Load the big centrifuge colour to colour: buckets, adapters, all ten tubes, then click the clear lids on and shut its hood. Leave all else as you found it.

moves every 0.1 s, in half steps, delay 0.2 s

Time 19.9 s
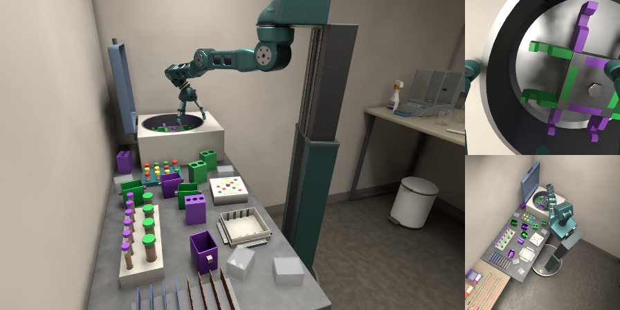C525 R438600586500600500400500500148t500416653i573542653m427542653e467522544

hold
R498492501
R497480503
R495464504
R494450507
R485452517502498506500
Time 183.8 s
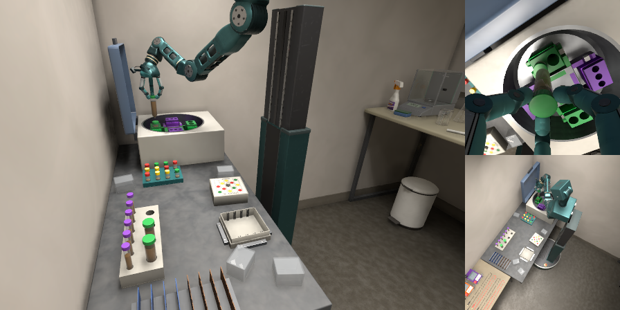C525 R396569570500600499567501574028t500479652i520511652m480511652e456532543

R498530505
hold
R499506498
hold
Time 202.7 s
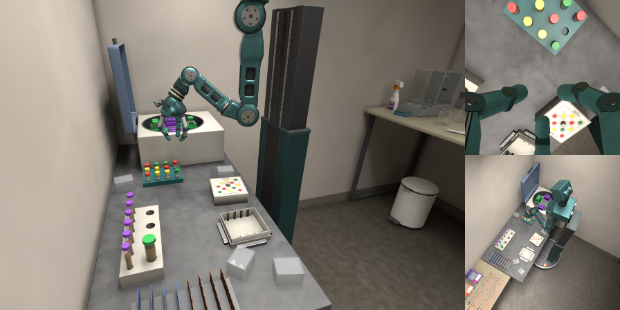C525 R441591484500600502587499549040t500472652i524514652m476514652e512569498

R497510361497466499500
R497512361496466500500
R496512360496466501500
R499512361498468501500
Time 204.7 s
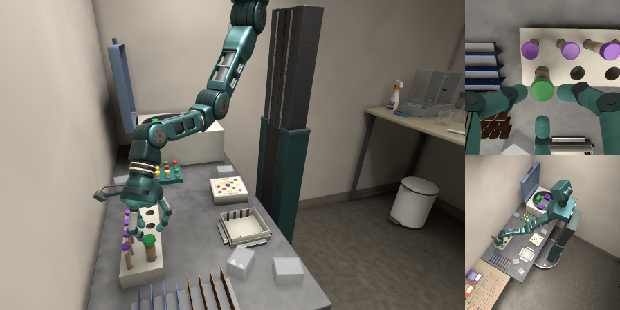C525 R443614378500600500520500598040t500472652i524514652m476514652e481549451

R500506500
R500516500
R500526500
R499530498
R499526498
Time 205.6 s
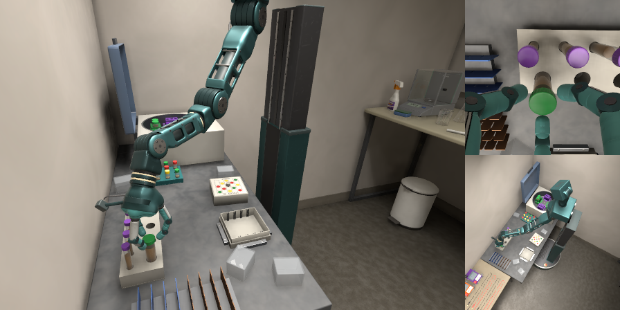C525 R443621377500600500520500598039t500472652i524514652m476514652e480548449

Rt500504500i496498500m504497500
Rt500502500i499499500m501500500
Rt500502499i496498498m504498498
Rt500506497i492495496m509495495
R500498500t500508496i489494495m512493494
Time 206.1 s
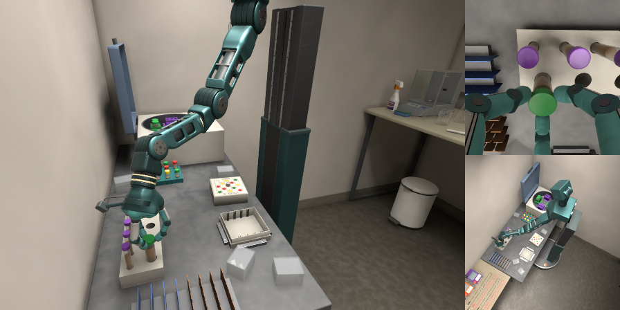C525 R443622377500600500520500598030t500477653i520512653m480512653e480547449

R500488500m511494495
R500474500
R500452500
R501434502
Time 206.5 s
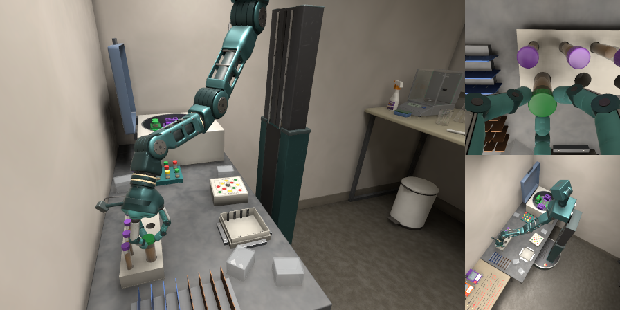C525 R443621377500600500520500598028t500477652i519511652m481511652e480548450

R501424508
R499424520500504500500
R497430542500510500500
R497440568500516500500
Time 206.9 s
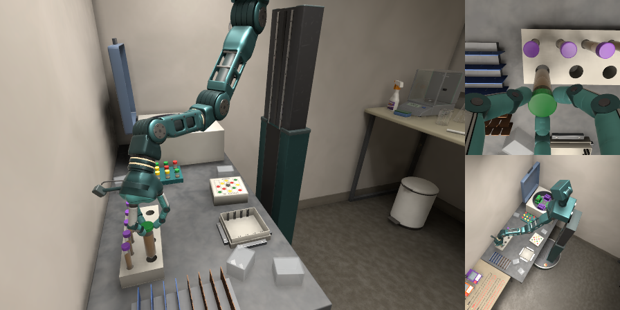C525 R443609378500600500520500598028t500478652i519511652m481511652e481550452

R497448596502522499500
R496452615502526499500
R497458628502528499500
R496464633502528499500
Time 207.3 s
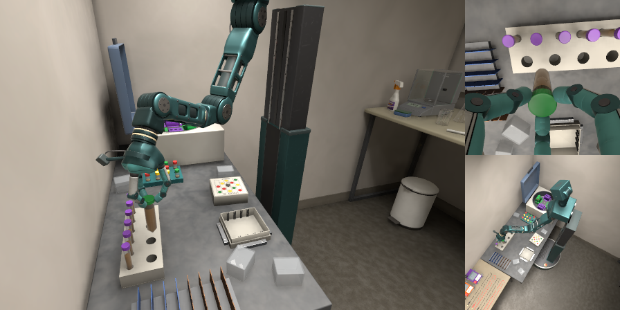C525 R442595394499600499532501595028t500478652i519511652m481511652e485558464

R493470634502526499500
R493472634502526499500
R493476634502528499500
R495478633502530499500
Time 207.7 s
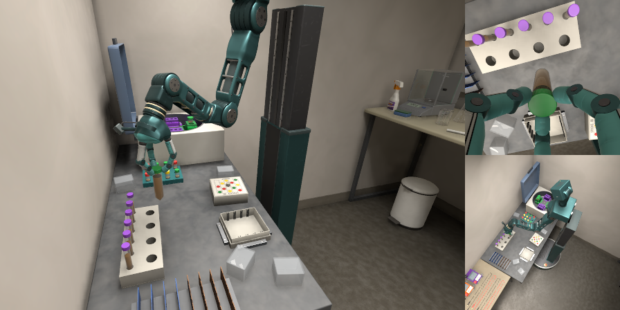C525 R441588418499600499548501588028t500478652i519511652m481511652e489563476

R495478635502532499500
R496478637502532499500
R498478636502534499500
R497480634502536499500
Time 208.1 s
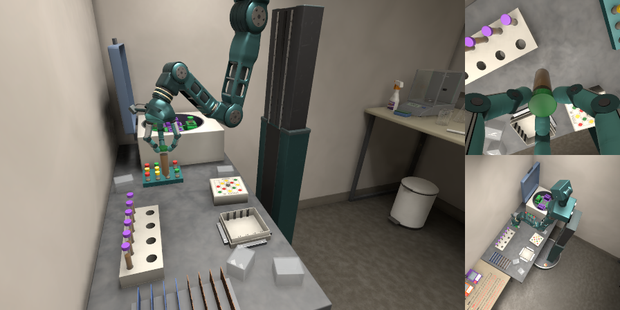C525 R440583445499600499565501576028t500478652i519511652m481511652e494567488

R495480635502536499500
R495482635502534499500
R494484638502532499500
R492486638502532499500
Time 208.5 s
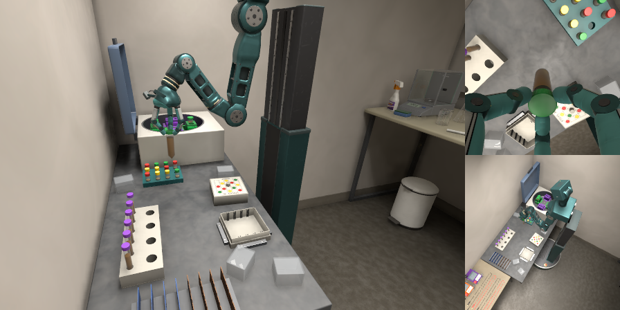C525 R439578473499600499582501557028t500478652i519511652m481511652e499568495

R494484638502534499500
R498484636503534501500
R500484637504534505500
R503486639504534505500
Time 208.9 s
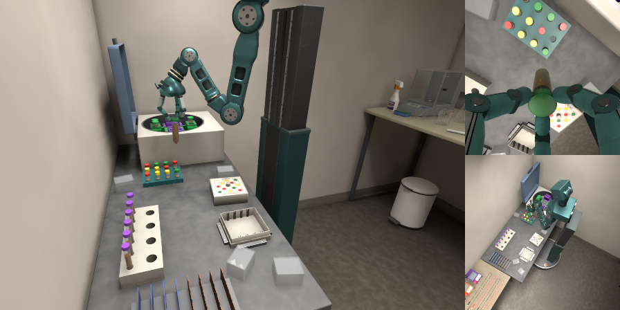C525 R439575501500600498593501536028t500478652i519511652m481511652e497568500

R503488639503532503500
R504490640503530501500
R504488640502528499500
R506486640499526498500
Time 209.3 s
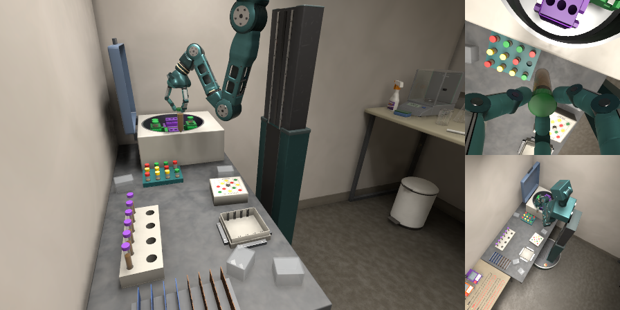C525 R439572529497600500599503513028t500478652i519511652m481511652e492566509

R507484637499524498500
R508486630500522496500
R509494615500520496500
R507506598501518497500
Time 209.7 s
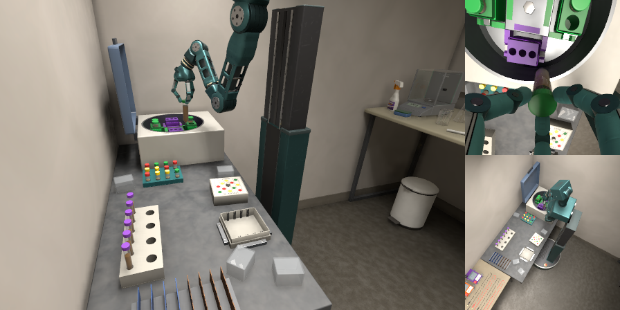C525 R440569557498600499600502494028t500478652i519511652m481511652e487562524

R503524572502512499500
R502538549503508501500
R501540525
R500532511
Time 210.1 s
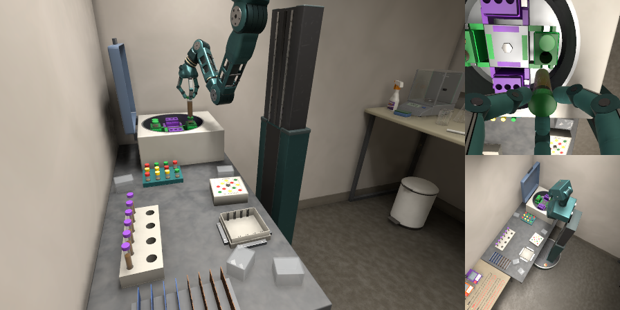C525 R442570577500600499598499482028t500478652i519511652m481511652e486557534

R499518503
hold
hold
hold
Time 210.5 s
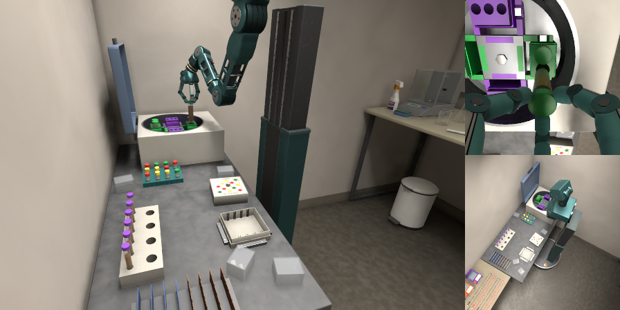C525 R442577581500600500598500480028t500478652i519511652m481511652e488558533

R500504500502502499500
R500508500
R500514500501500497500
R500520500
R500524500500500500500
